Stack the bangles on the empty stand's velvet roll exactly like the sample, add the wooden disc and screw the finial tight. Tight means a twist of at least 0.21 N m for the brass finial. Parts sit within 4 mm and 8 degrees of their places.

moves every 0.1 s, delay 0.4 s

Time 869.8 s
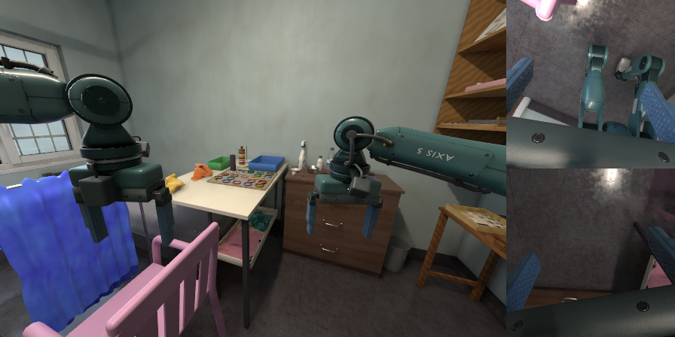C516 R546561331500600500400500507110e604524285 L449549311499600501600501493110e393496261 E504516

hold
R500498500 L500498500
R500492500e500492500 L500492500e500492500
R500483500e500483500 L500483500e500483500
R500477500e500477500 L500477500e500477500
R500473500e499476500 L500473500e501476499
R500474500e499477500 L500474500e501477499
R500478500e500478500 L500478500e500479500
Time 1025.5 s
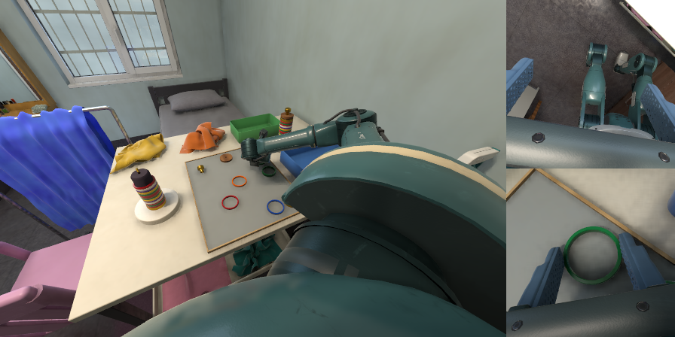C541 R507618404518571568597500474057e564551347 L402539238499600500565501576110e409486163 E450541

R460481475500480500500
R460481475500480500500
R460481474500480500500
R460481474500480500500
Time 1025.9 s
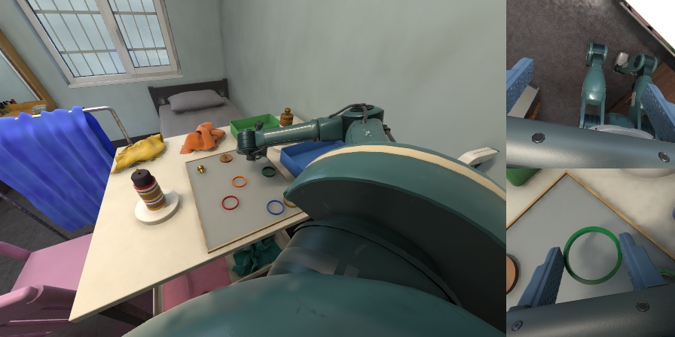C541 R500607399509571570599500487057e566548346 L402539238499600500565501576110e409486163 E450541

R461481474499480500500
R461481473499480500500
R461480473500480500500
R461481473500480500500e484495506
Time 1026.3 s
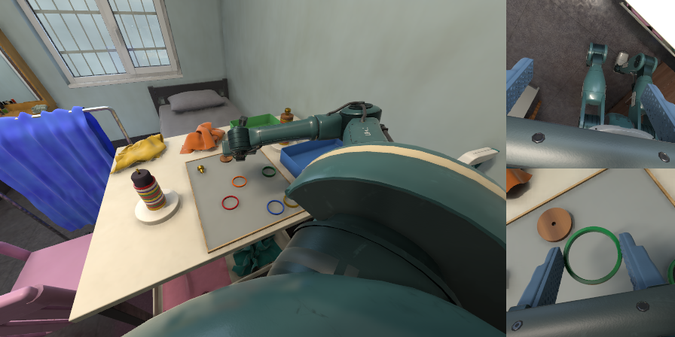C541 R483599388489570570599500516057e564547347 L402539238499600500565501576110e409486163 E450541

R461481473500480500500
R461481472500480500500
R461481472500480501500
R462480472499480501500
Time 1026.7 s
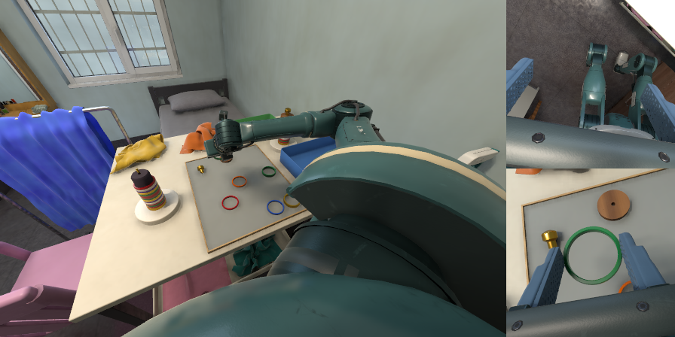C541 R467590376469571563590500544057e558547349 L402539238499600500565501576110e409486163 E450541

R462481472499480500500
R461483471500480500500e473495504
R459485470500481501500e472494504
R457490469500483500500e465495503
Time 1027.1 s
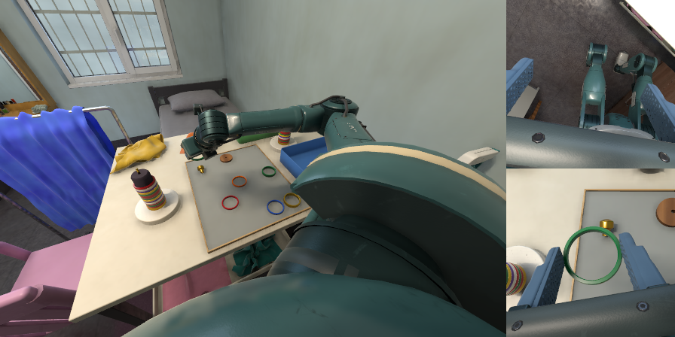C541 R452583366454571554576499565057e550545352 L402539238499600500565501576110e409486163 E450541

R456495468500486500500
R461498472500489500500
R470501478500492500500
R484501488
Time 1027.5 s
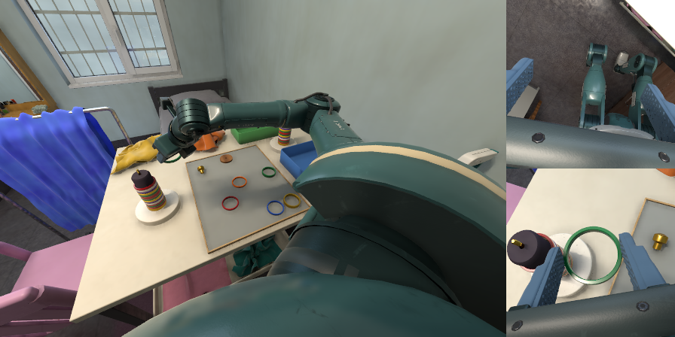C541 R434575352439571536551500586057e539544354 L402540238499600500565501576110e409487163 E450541

hold
hold
hold
R501513501
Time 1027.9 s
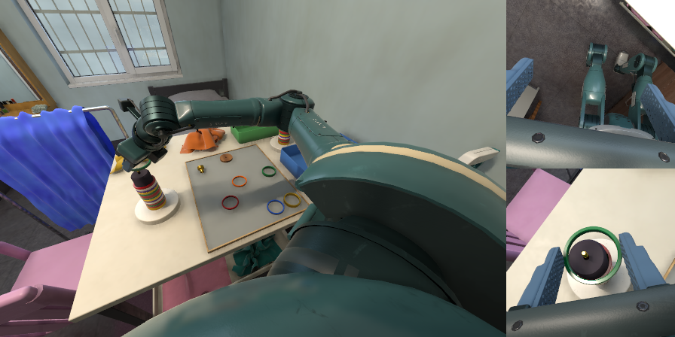C541 R418573341434571525535500594057e524543353 L402539238499600500565501576110e409486163 E450541

R501525501
R501528501
R500524500
R500520500
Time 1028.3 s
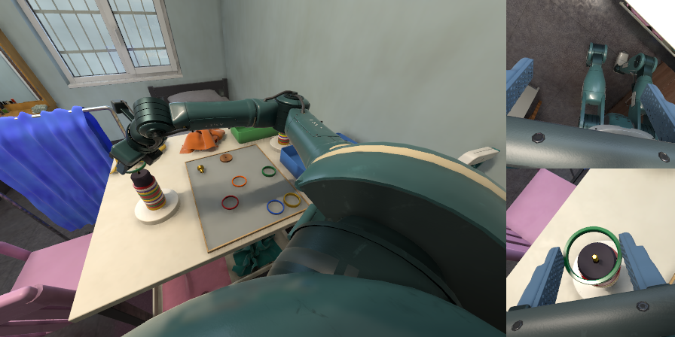C541 R416573339434571524535500594057e522543353 L402539238499600500565501576110e409486163 E450541

R500515500
R500508500
hold
hold
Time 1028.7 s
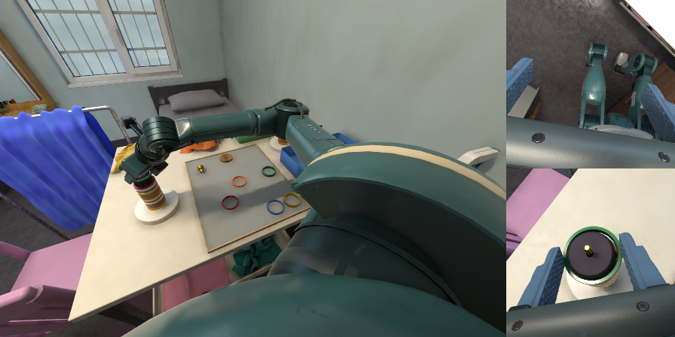C541 R417584340434571524535500594057e523548353 L402539238499600500565501576110e409486163 E450541

R501500500500500500514
R501500500500500500510
R500500500
hold
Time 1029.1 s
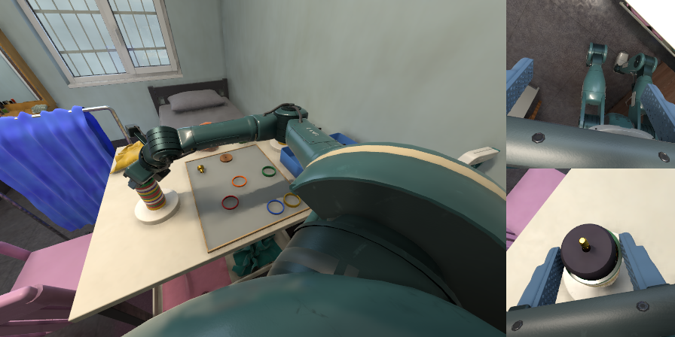C541 R416588340434571525535500594057e523550353 L402539238499600500565501576110e409486163 E450541

R502500499
R515498495e513495502
R529496490500499500500e526493503
R537497489500495501500
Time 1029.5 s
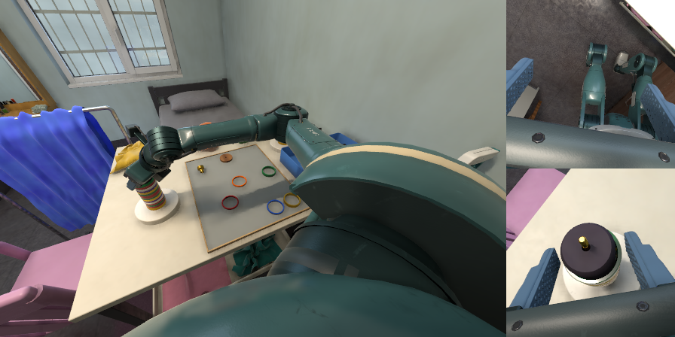C541 R417588340434571525535500594067e524550353 L402539238499600500565501576110e409486163 E450541

R537502492500490500500
R533508498500486499500
R528512502500482499500
R525513503500481500500
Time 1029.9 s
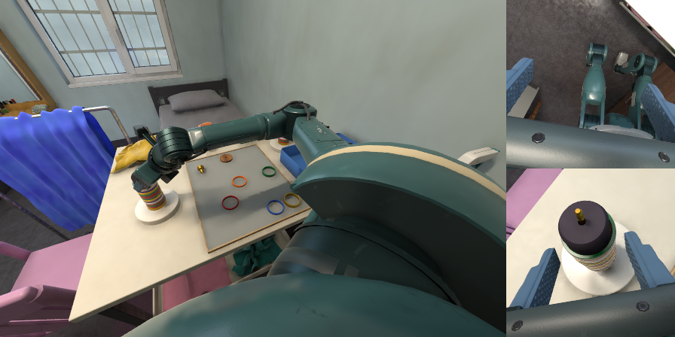C541 R425587337433571524533500594067e529549353 L402539238499600500565501576110e409487163 E450541

R525513504499481500500
R525513504499481500500
R525513504500481500500
R526513504500481500500
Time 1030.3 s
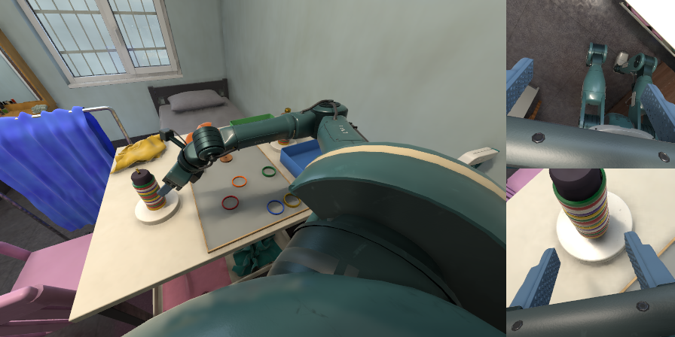C541 R438590336430571509512500599067e547548352 L402539238499600500565501576110e409487163 E450541

R526512504500481500500
R527513504500480500500
R527513504501480500500
R530514505500480500500
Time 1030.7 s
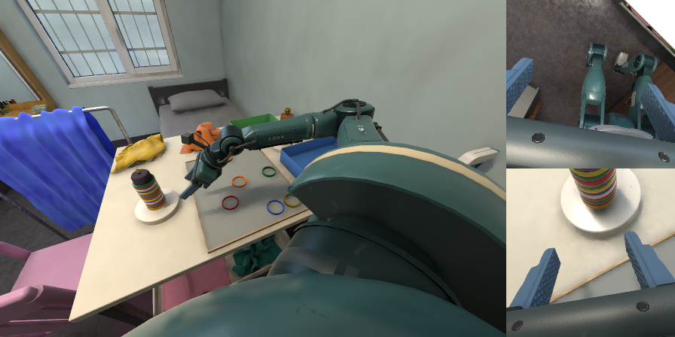C541 R449596338430571489485500599067e560546349 L402539238499600500565501576110e409487163 E450541

R533515505500481500500
R536517505500481500500
R537518505500481500500
R532516505500484500500
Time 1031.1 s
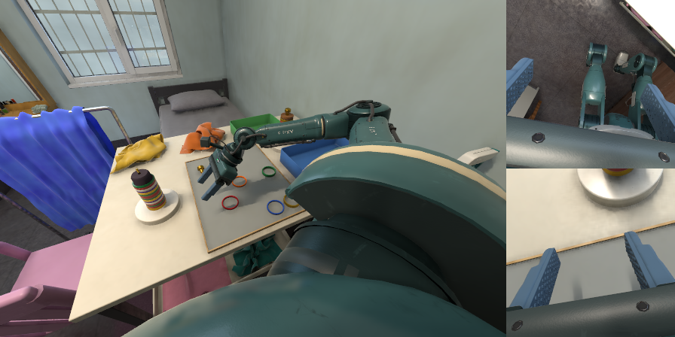C541 R460601340436571471458500591067e568546345 L402539238499600500565501576110e409487163 E450541

R525512504500488500500
R514507502500493500500
R505503501
R501501500
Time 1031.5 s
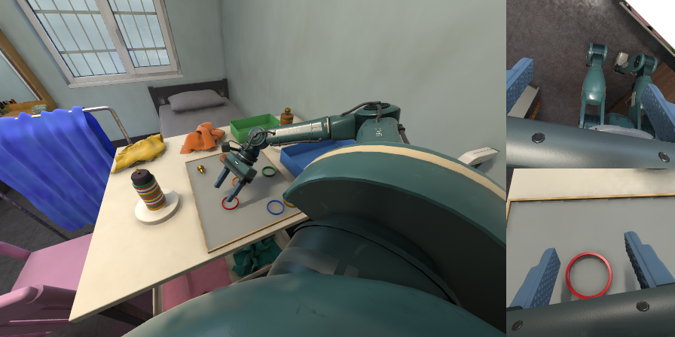C541 R475608343446570454436500577067e572546343 L402539238499600500565501576110e409487163 E450541

hold
R499501500
R495508496
R492515493501500499500
